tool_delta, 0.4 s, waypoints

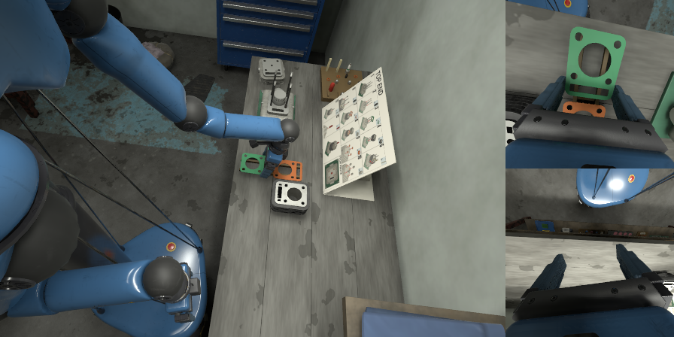R -95 853 134, 10 99 2, -14 0 99, 94. L 129 1017 627, -21 98 3, 12 0 99, 86. Base. Camera 1046, 7 86 51, 100 -8 0

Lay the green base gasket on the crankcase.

R500500500 L505559409484510552497 B500500500
